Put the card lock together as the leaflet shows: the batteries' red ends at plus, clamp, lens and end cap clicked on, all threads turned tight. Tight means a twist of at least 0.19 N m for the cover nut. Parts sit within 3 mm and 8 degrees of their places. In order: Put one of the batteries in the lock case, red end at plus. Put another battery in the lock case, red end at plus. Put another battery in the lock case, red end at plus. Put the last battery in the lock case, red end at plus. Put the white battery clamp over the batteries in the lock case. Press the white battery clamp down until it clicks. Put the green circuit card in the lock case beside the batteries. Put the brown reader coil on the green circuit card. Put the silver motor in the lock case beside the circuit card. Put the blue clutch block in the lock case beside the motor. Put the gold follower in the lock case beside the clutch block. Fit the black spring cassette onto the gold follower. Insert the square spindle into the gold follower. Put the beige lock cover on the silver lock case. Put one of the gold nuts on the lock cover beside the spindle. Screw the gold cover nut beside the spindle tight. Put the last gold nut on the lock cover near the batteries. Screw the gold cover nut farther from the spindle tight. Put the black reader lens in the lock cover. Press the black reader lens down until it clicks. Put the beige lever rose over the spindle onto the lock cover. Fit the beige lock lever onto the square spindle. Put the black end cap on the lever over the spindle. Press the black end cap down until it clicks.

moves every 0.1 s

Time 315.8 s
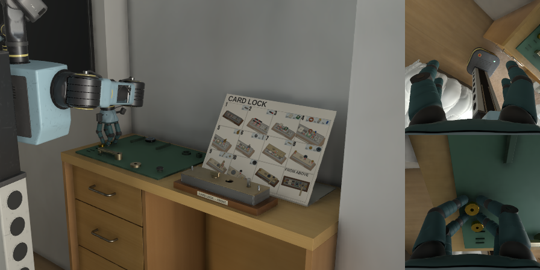C516 R400650746500600500574500433013t519486631i519514631m481515631r481486631e434586677 L316591728500600500600500492112t519566631i519434631m481434631r481566631e248566710

Rr500505500
Rt500504500i500495500m500495500r500506499
Rt500504500i500495500m500495500r500506499
Ri500495500m500495500r500506499
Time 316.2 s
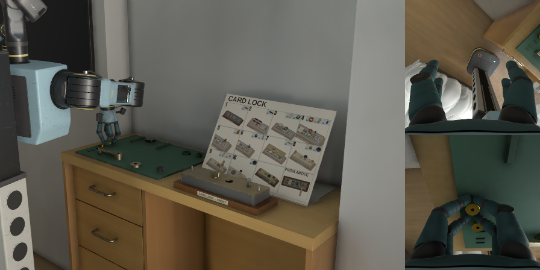C516 R400650746500600500574500433001t519491631i519508631m481509631r481491631e434586677 L316591728500600500600500492112t519566631i519434631m481434631r481566631e248566710

Rt499504500i500496500m500495500r500505500
Rt499500500i500499499m500498499r500501499
Rt500504498i500493496m500493496r500506497
Rt500509496i500485493m500485493r500514493
